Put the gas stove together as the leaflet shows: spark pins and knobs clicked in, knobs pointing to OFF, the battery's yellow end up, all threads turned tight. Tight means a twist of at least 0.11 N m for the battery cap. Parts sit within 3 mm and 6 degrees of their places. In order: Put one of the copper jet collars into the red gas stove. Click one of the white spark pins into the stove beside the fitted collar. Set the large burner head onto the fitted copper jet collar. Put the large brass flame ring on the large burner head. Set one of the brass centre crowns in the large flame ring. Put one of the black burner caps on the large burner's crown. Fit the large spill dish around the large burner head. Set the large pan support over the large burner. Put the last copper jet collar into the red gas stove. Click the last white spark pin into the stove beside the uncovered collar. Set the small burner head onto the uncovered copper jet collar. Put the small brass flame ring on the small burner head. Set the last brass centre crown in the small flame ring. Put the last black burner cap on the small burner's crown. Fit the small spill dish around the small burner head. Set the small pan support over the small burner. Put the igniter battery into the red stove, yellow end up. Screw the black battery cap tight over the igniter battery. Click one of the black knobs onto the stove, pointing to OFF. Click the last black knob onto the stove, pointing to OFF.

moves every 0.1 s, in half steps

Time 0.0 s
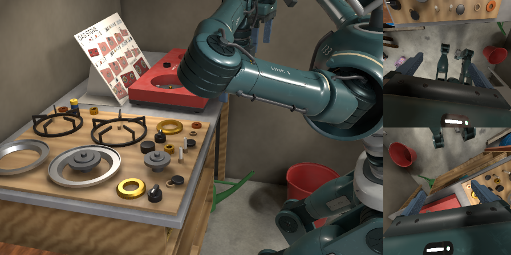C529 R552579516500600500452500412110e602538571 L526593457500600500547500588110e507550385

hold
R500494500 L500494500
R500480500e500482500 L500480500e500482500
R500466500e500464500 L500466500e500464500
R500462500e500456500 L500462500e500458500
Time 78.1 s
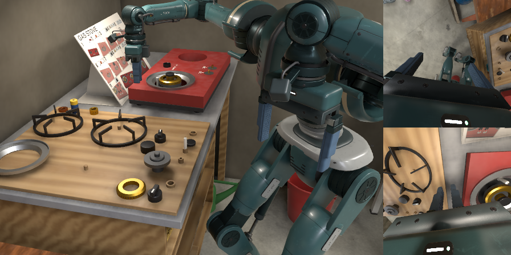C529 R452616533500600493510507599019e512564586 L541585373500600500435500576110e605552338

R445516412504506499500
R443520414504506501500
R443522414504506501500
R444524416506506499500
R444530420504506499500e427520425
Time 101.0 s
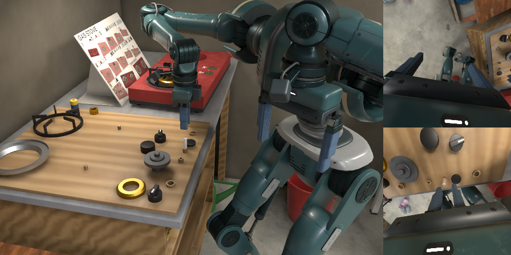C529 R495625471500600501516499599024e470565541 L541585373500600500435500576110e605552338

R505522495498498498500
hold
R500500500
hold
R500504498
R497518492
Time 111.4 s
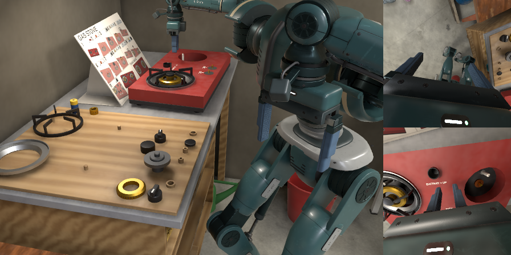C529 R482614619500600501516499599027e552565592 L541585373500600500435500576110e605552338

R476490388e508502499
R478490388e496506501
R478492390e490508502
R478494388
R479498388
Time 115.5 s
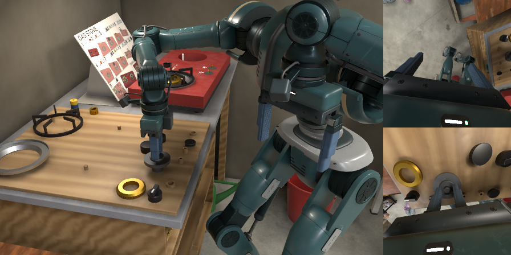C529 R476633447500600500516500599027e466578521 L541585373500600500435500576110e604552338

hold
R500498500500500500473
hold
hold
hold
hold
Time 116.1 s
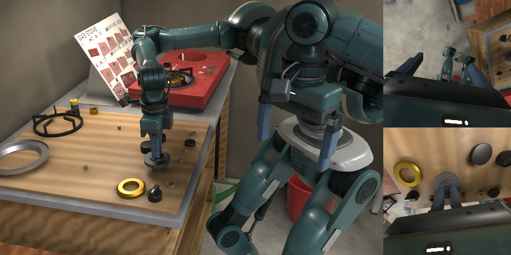C529 R476633447500600500516500599015e466578521 L541585373500600500435500576110e604552338

hold
hold
hold
R500480500
R499460506
R491446532
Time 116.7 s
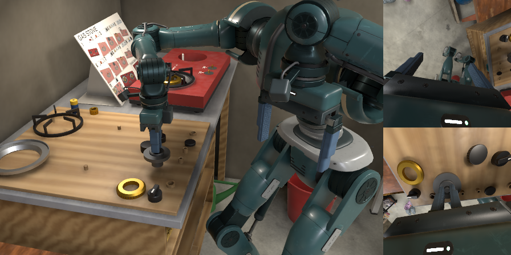C529 R476628448500600500516500599014e466576522 L541585373500600500435500576110e604552338

R484448561
R480456586
R478464599
R481470605
R483472606
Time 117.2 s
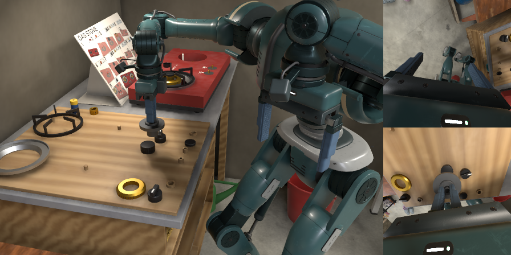C529 R471618470500600500516500599014e471571544 L541585373500600500435500576110e604552338

R485472606e551478603
R487472607
R491472607
R495472606
R497472606
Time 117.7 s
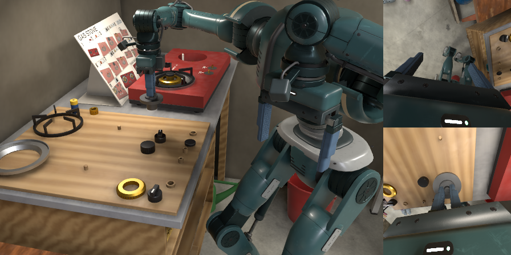C529 R469610501500600500516500599014e488567570 L541585373500600500435500576110e604552338

R499472606
R501472607
R503472607
R507474606
R510476608
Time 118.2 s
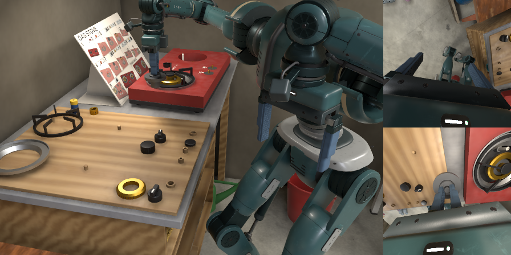C529 R470604530500600500516500599014e512567586 L541585373500600500435500576110e604552338

R512482610
R514488607
R516492607e596478519
R518494609e595458511
R520496610e590456503
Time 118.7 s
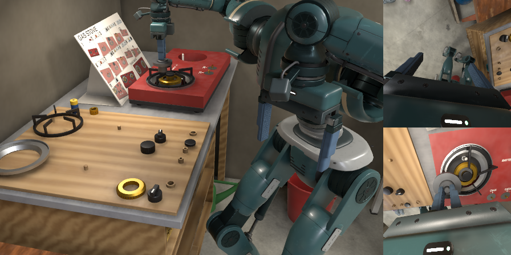C529 R474601559500600500516500599014e537562592 L541584373500600500435500576110e604552338

R522498608e577478499
R522498608
R524498608
R526498607
R528500607e540506495
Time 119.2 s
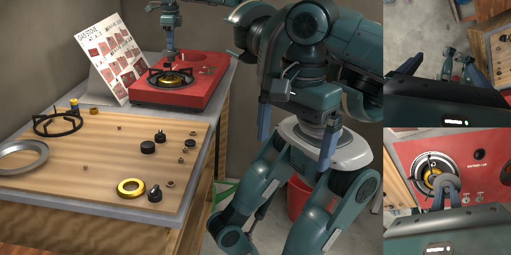C529 R481601587500600500516500599014e553559591 L541585373500600500435500576110e605552338

R530502607
R531502604
R531502604
R533502604
R534504606e502506500
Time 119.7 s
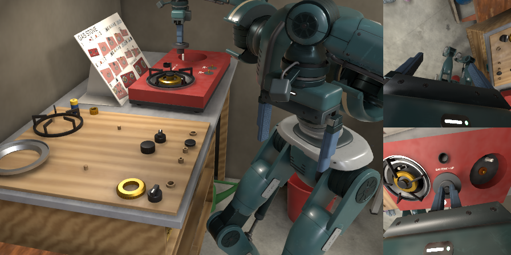C529 R490602615500600499516501599014e559559590 L541585373500600500435500576110e605552338

R535506604
R535508604
R535510604
R534516598
R533522590
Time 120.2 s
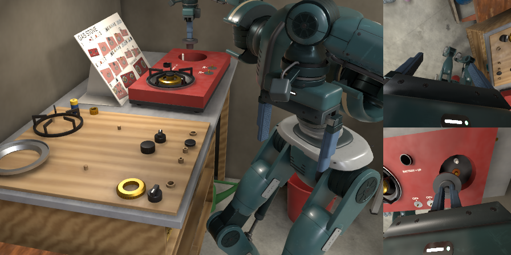C529 R499606642500600499516501599014e554559591 L541585373500600500435500576110e605552338

R520528562
R509530531
R500520510
R498508502
R498500498
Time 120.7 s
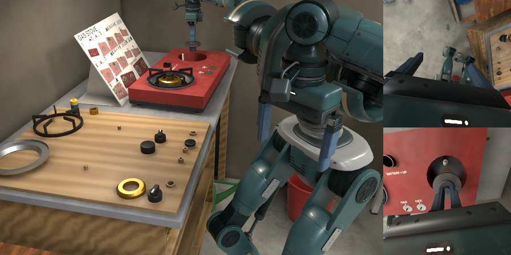C529 R502611649500600500516500599014e550561592 L541585373500600500435500576110e605552338

hold
R500500498
R500510500
R500524500e500520502
R500538500e504524499
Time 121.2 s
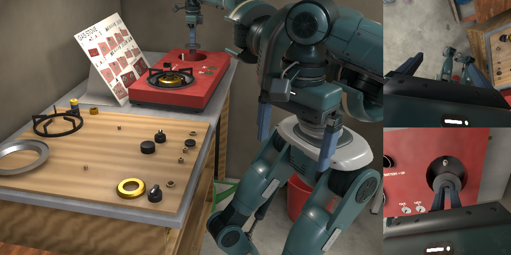C529 R502615648500600500516500599014e551563592 L541584373500600500435500576110e605552338

R498546498
R500540500
R500528500
R502518500
R500514500
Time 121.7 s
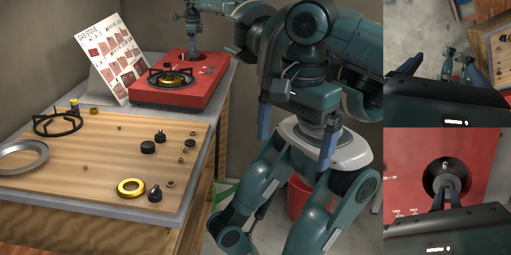C529 R502623648500600500516500599014e551567592 L541584373500600500435500576110e605552338

R500514500
R500514500
R500514500
R500510500
R500506500
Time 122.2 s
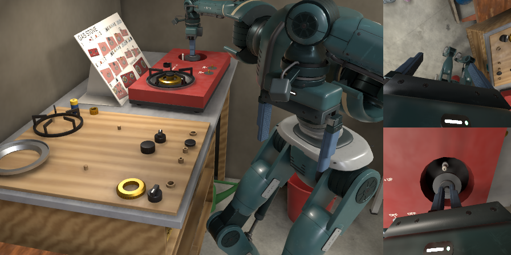C529 R501627648500600500516500599014e551568592 L541585373500600500435500576110e605552338

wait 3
R500500500
hold
R502502500
hold
hold
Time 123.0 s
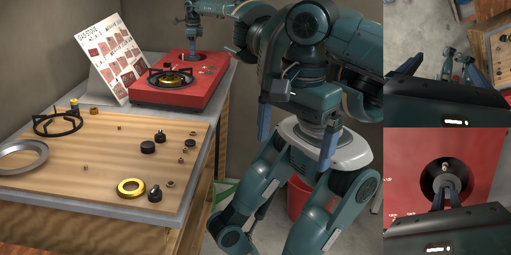C529 R502627648500600500516500599014e551569592 L541585373500600500435500576110e605552338

R500502500500500500510
hold
R500502500
hold
R499488496
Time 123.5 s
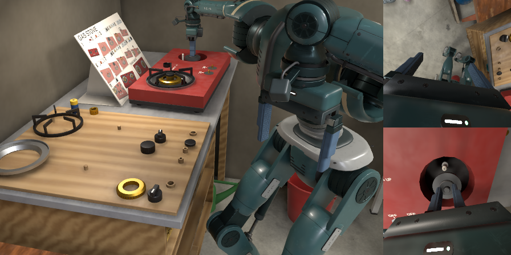C529 R502627648500600500516500599024e551569592 L541585373500600500435500576110e605552338

R497468492
R491454471
R479452437e536488494
R473460409500500500540
R469470396500500500540
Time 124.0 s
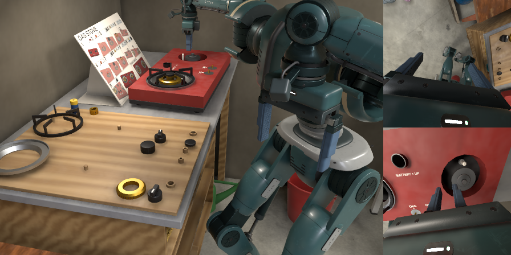C529 R497617634500600501515499599031e557565591 L541585373500600500435500576110e605552338

R468478392498500500540
R466482390498500500540
R468486390498502500540e506500499
R467488388498502500532e500502500
R469492387498500500500e494498501
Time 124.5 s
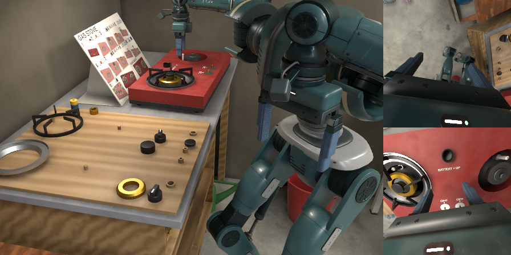C529 R489612608500600501516499599072e562563590 L541585373500600500435500576110e605551338

R469496387e484498503
R470496389e477502506
R471498387e467504508
R471500387e461502508
R474502389
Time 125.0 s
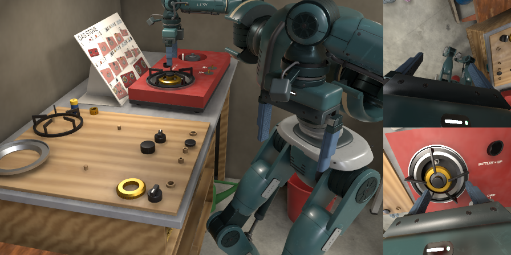C529 R481612575500600501516499599086e555564591 L541585373500600500435500576110e605552338

R474500389
R476500388
R478502388
R478502388e410510497
R477504386
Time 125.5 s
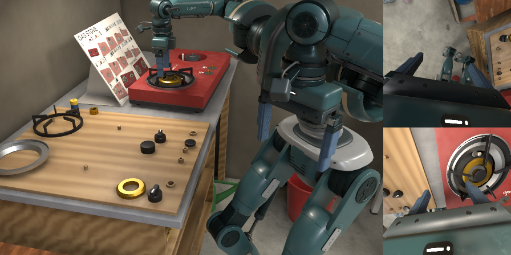C529 R474612546500600501516499599086e535563592 L541584373500600500435500576110e605552338

R478506388
R481510388
R482512389
R482514389
R481516388
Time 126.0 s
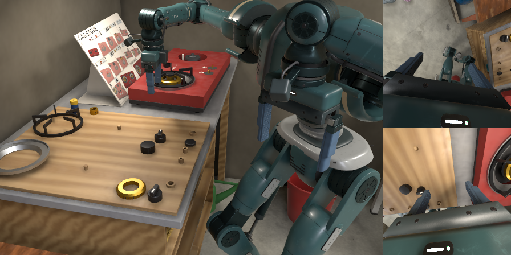C529 R469615516500600501516499599086e506566584 L541585373500600500435500576110e605552338

R484518389
R486518389
R488520389
R488520389
R488520389498500500500
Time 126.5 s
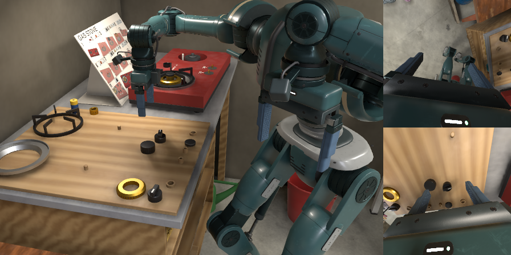C529 R465620487500600501516499599086e481571562 L541585373500600500435500576110e605552338

R490520388e439514403
R492520388e447508397
R492518388
R494520388
R494520388
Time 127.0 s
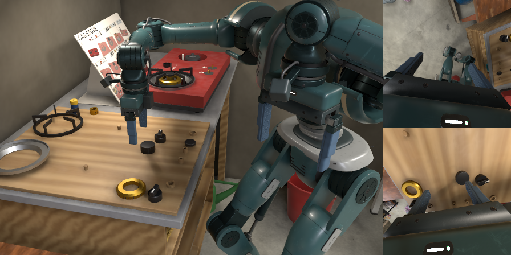C529 R463625457500600501516499599086e468575534 L541584373500600500435500576110e604552338

R496522387
R496522387
R498528391
R497536397
R499542419
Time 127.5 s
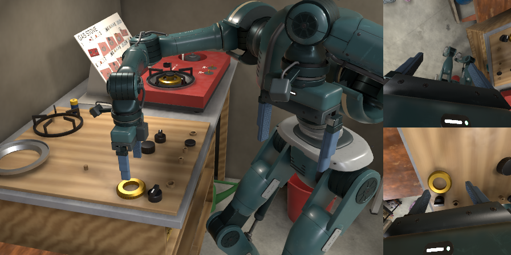C529 R462632428500600501516499599086e466578505 L541585373500600500435500576110e604552338

R498544454
R499536482
hold
hold
hold
hold
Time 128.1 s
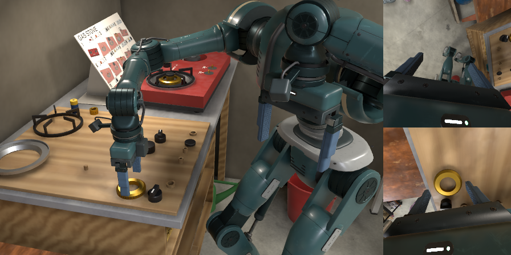C529 R462638424500600500516500599086e468582499 L541585373500600500435500576110e604552338

hold
R498498500
hold
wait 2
R498516502
R497528507500500498500
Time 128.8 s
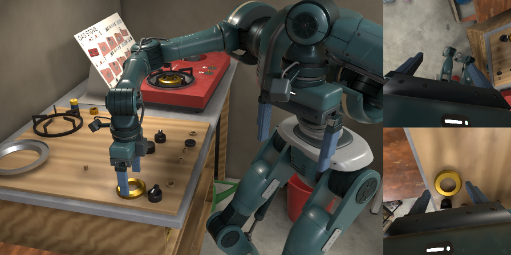C529 R462638424499600500516500599086e468582499 L541585373500600500435500576110e604552338

R497530505
R498522502
R500514500
R500506500
hold
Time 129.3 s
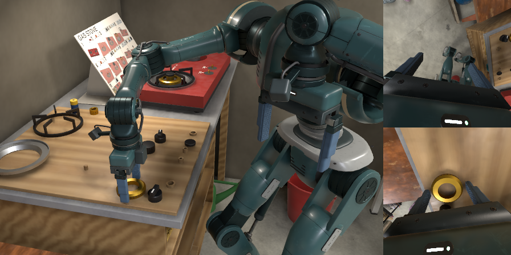C529 R461644425500600500516500599086e468585499 L541585373500600500435500576110e604552338

R500500500500500500460
R500498500500500500460
R500498500500500500460
R500500500500500500460
R500500500500500500490
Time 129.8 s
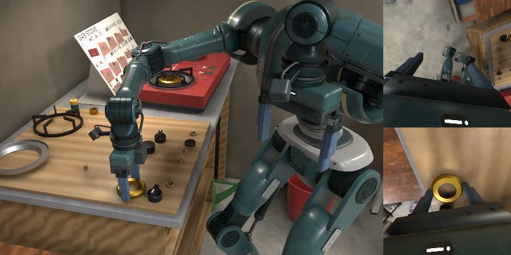C529 R461644425501600500516500599073e468585499 L541585373500600500435500576110e604552338

R500500500500500500490
R500500500500500500490
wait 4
R500476502
R499450508
R499432533
R501430565
